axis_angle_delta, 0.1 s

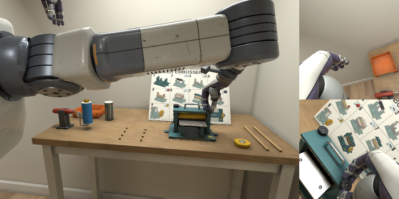R 353 -704 128, 0 0 -100, 100 8 0, 18, tips 15 27 124, 24 61 125, 6 61 125, -10 40 65, -22 39 59. L 512 -97 476, 0 0 -100, -100 0 0, 96, tips 15 12 123, 21 -106 124, 4 -106 125, -13 -107 122, -28 -104 102. Base. Camera -299 -344 335, 96 -16 -24, -16 -99 1

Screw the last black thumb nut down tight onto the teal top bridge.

right position: 0.0 -0.1 0.0; rotation: -0.06 0.19 -0.98 2.5; gripper: 0.1; thumb: 0.4 3.7 -1.7; index: -0.3 -1.8 -0.8; middle: -0.1 -1.7 -0.9; ring: 0.0 0.0 -0.3; little: 0.1 0.0 -0.3
left position: 0.0 0.0 0.0
base: 0.0 0.0 0.0
